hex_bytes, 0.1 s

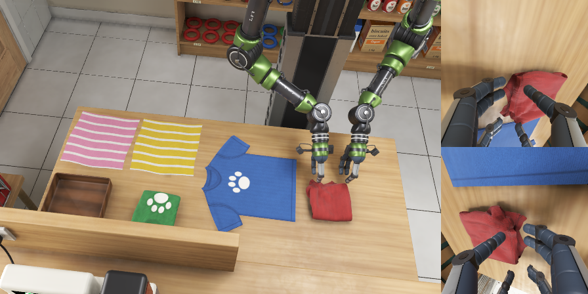R 413 1298 753, 11 93 -35, 5 34 94, 29, tips 0 -23 145, 12 23 147, -12 22 147. L 520 1297 753, -12 93 -35, 3 -35 -94, 29, tips 0 24 146, 12 -23 147, -12 -23 147. Base. Camera 1356, 3 83 56, 100 -4 0

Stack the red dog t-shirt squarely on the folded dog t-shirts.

8097E87DA7B97EA807BEB80080080080080080080080080080A8157D384E7F97EFBDF800800800800800800800800800800800800
